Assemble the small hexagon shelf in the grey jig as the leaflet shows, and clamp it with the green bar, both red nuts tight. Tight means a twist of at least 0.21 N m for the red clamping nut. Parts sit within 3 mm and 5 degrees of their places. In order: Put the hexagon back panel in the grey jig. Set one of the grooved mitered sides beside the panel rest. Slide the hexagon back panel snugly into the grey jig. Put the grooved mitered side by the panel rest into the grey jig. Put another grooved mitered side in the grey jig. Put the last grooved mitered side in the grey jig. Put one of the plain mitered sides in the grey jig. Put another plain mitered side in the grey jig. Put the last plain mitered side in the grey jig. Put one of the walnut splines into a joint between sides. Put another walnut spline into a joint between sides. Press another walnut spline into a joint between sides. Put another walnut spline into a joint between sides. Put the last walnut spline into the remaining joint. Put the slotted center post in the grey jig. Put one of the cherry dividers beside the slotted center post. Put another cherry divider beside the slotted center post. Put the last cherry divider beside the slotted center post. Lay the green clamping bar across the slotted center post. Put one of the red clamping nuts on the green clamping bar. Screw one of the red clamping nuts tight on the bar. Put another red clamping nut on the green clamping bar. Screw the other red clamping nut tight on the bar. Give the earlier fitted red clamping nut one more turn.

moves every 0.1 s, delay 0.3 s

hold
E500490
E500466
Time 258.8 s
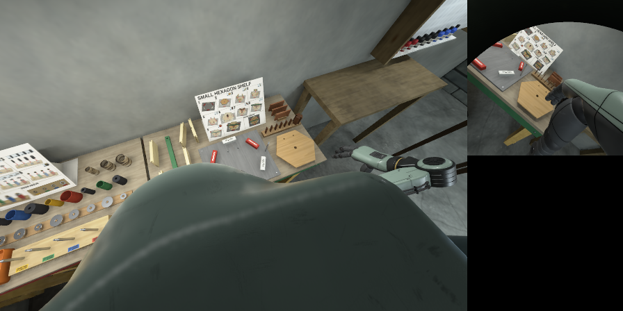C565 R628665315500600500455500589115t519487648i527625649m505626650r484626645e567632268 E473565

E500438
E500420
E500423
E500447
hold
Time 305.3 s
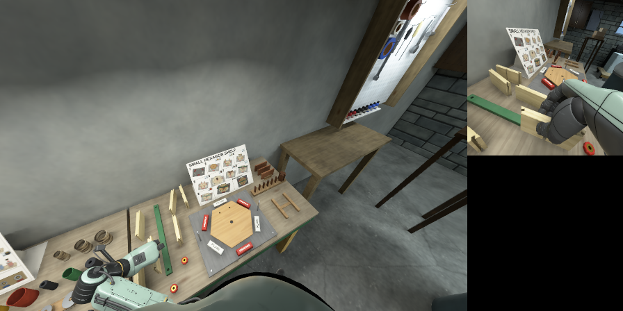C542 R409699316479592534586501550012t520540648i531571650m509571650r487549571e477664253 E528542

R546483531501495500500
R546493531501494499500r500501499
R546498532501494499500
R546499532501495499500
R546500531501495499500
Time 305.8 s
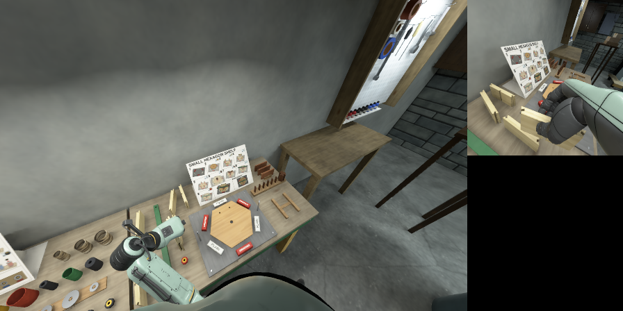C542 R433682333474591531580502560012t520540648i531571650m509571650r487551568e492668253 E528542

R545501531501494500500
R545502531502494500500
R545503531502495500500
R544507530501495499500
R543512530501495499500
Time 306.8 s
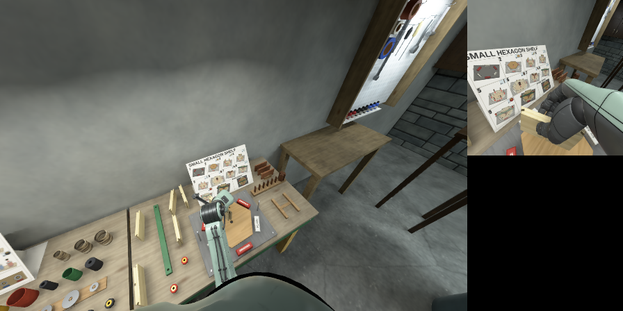C542 R483686367468591525564501577012t520540648i531571650m509571650r487551567e506669250 E528542

R541523528501496500500
R532518521501497499500
R519513513501498499500
R509509506
R503505502
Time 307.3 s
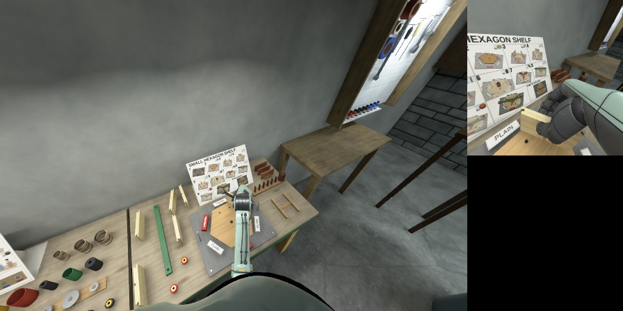C542 R507700383465591521554501584012t520540648i531571650m509571650r487551567e508668260 E528542

hold
hold
hold
hold
R500504499501501499500
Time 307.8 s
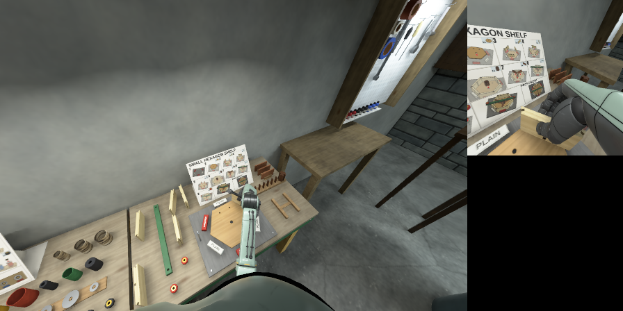C542 R512704387465591521553500585012t520540648i531571650m509571650r487551567e510668263 E528542

R499509499502501498500
R498512499502501499500
R499513499
R500514500
R500515500t503525490m498486493
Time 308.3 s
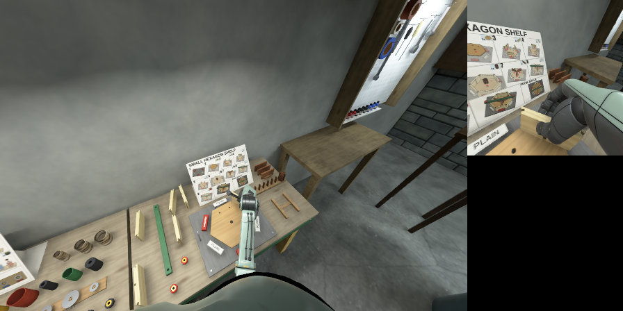C542 R512707387467592523554498584012t520540648i531571650m509571650r487551567e509668261 E528542

R501514498
hold
Rt502523492
hold
hold
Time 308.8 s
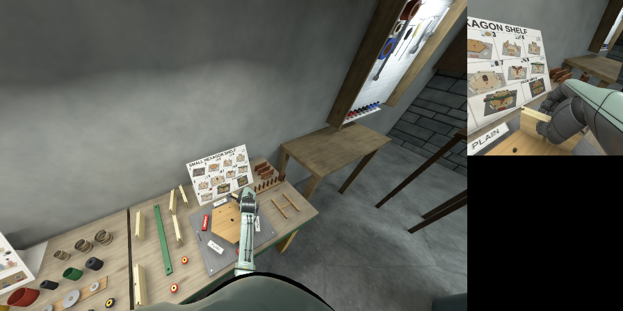C542 R512710388467591525554496584012t521541647i531572650m508572650r487551567e509668261 E528542

R501507497499500498500
R501504496500500498500
R501502496501500498500
R501500497502500498500
R501499498t500523492
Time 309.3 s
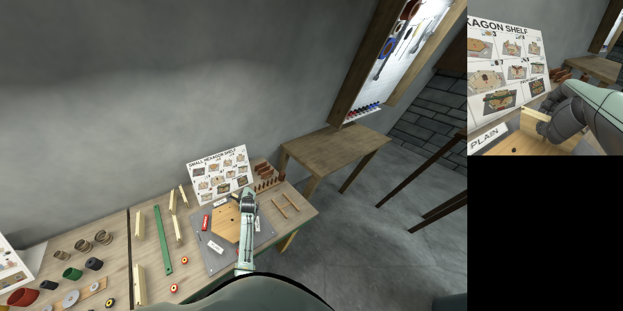C542 R512710388468591525554495584012t521541648i531572650m508571650r487551567e509668260 E528542

R500497499
R499492500
R499487501
R500488501
R501492500
